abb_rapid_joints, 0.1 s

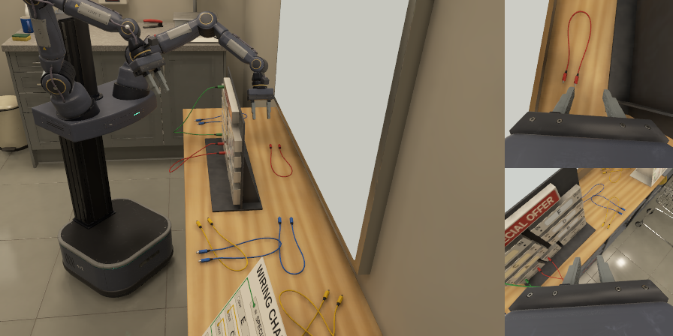R joints -41 15 -17 106 -42 41 48, 510 -108 377, 58 0 -81, -1 -100 0, 30. L joints 46 54 36 67 -27 49 -60, 612 386 134, 32 -33 -89, -71 -71 0, 54. Torso joints 582. Base. Camera 1578 -1153 950, -47 72 -51, 82 56 4
T_ROB_R: MoveAbsJ [-41.1,15.1,-16.9,105.5,-42.2,40.6,47.7], vmax, fine, tool0;
T_ROB_R: g_MoveTo 30.4;
T_ROB_L: MoveAbsJ [45.5,54.3,36.3,67.3,-27.3,49.1,-60.0], vmax, fine, tool0;
T_ROB_L: g_MoveTo 54.0;
Set_torso [582.4];
Set_base [0.0,0.0,0.0];

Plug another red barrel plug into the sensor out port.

T_ROB_R: MoveAbsJ [-41.1,15.0,-16.9,105.6,-42.3,40.7,47.7], vmax, fine, tool0;
T_ROB_L: MoveAbsJ [45.6,54.3,36.3,67.4,-27.2,49.0,-60.0], vmax, fine, tool0;
Set_base [1.4,4.5,-1.4];
